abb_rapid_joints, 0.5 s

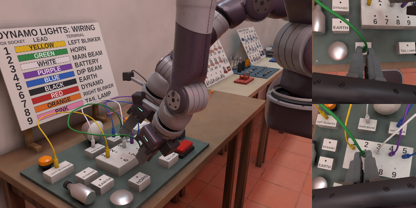R joints -55 60 17 57 128 -24 79, 477 286 122, 54 21 -82, 35 -94 0, 10. L joints 49 15 53 109 116 33 7, 350 357 115, 56 -11 -82, -16 -99 2, 11. Torso joints 803. Base. Camera -31 825 468, 56 -76 -34, -80 -60 0
T_ROB_R: MoveAbsJ [-55.2,59.9,16.7,57.4,128.1,-24.3,78.8], vmax, fine, tool0;
T_ROB_R: g_MoveTo 9.7;
T_ROB_L: MoveAbsJ [49.2,15.0,52.8,109.1,116.0,33.3,6.5], vmax, fine, tool0;
T_ROB_L: g_MoveTo 10.5;
Set_torso [803.3];
Set_base [0.0,0.0,0.0];

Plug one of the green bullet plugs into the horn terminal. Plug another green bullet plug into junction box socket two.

T_ROB_R: MoveAbsJ [-55.3,64.0,18.3,53.6,124.2,-23.0,83.0], vmax, fine, tool0;
T_ROB_R: g_MoveTo 0.0;
T_ROB_L: MoveAbsJ [49.2,18.8,58.2,103.1,121.0,34.8,0.8], vmax, fine, tool0;
T_ROB_L: g_MoveTo 0.0;
Set_base [-0.2,0.0,0.0];
